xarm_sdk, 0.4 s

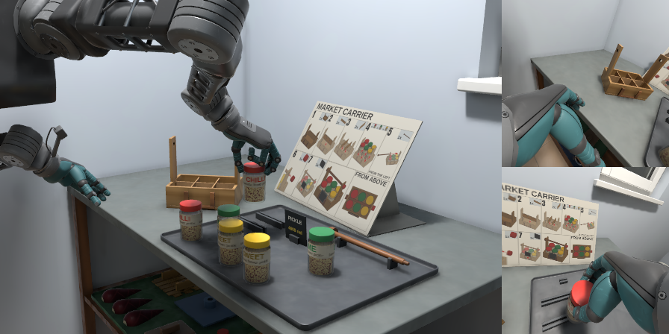R 402 -385 165, 27 19 -95, 58 -81 0, 44, tips 15 16 124, 24 74 125, 6 76 125, -10 42 56. L 193 -81 84, 40 -56 -72, -71 -69 15, 96, tips 15 12 123, 21 -106 124, 4 -106 125, -13 -107 122. Base. Camera -543 -1119 474, 76 60 -25, 62 -78 0
right.set_servo_cartesian([402.3, -385.0, 164.6, 179.8, -19.0, 35.9])
right.set_gripper_position(389)
right.move_thumb(15.2, 15.7, 124.3)
right.move_index(24.0, 73.9, 125.2)
right.move_middle(6.3, 75.6, 125.2)
right.move_ring(-10.1, 42.1, 56.5)
left.set_servo_cartesian([192.7, -81.3, 84.4, 168.5, -42.4, -37.8])
left.set_gripper_position(850)
left.move_thumb(15.0, 12.0, 123.1)
left.move_index(21.1, -105.7, 124.2)
left.move_middle(4.0, -106.2, 125.3)
left.move_ring(-12.6, -106.9, 121.5)
base.move(0.0, 0.0, 0.0)

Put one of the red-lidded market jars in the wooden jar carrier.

right.set_servo_cartesian([434.8, -287.8, 164.9, 179.7, -19.5, 54.3])
right.set_gripper_position(261)
right.move_thumb(16.2, 36.0, 120.5)
right.move_index(22.7, 63.6, 123.3)
right.move_middle(6.2, 64.1, 122.2)
right.move_ring(-10.1, 42.0, 56.5)
left.set_servo_cartesian([192.6, -81.2, 84.3, 168.5, -42.4, -37.8])
base.move(0.1, 0.0, 0.0)
